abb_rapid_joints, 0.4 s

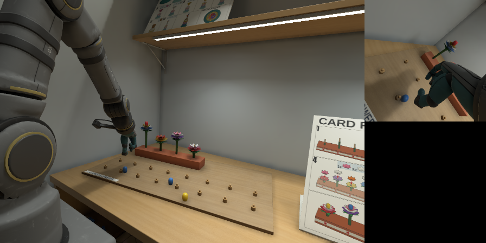R joints -23 13 2 125 -16 5 16, 449 191 72, 1 0 -100, 92 39 0, 17, tips 14 19 90, 14 60 91, 5 37 62. Torso joints 498. Base. Camera -11 -340 314, 83 54 -16, 55 -83 5
MoveAbsJ [-22.7,13.0,2.1,124.6,-15.6,5.3,16.3], vmax, fine, tool0;
g_MoveTo 17.0;
Set_thumb [13.7,18.9,90.4];
Set_index [13.9,60.1,91.2];
Set_middle [5.4,36.8,62.0];
Set_torso [497.9];
Set_base [0.0,0.0,0.0];

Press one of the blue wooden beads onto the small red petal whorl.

MoveAbsJ [-22.3,12.7,2.0,130.8,-15.9,-0.5,15.3], vmax, fine, tool0;
g_MoveTo 16.9;
Set_thumb [13.6,18.8,90.4];
Set_index [13.8,60.1,91.1];
Set_middle [5.4,36.6,61.5];
Set_base [0.1,0.0,0.0];
